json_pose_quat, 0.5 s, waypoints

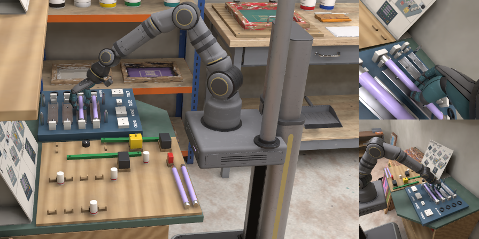R 555 -133 57, 0 -1 -100, 100 1 0, 11, tips 12 28 104, 18 52 105, 3 52 105. Base. Camera 558 1709 969, -18 -87 -46, -98 17 5
{"arm": {"position": [0.555, -0.133, 0.057], "rotation": [0.004, 0.703, 0.711, -0.001], "gripper": 0.011, "thumb": [0.012, 0.028, 0.104], "index": [0.018, 0.052, 0.105], "middle": [0.003, 0.052, 0.105]}, "base": [0.000, 0.000, 0.000]}

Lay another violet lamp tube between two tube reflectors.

{"arm": {"position": [0.555, -0.133, 0.075], "rotation": [0.007, 0.706, 0.708, -0.005], "gripper": 0.000, "thumb": [0.013, 0.040, 0.100], "index": [0.018, 0.044, 0.102], "middle": [0.003, 0.047, 0.103]}, "base": [0.000, -0.001, 0.001]}
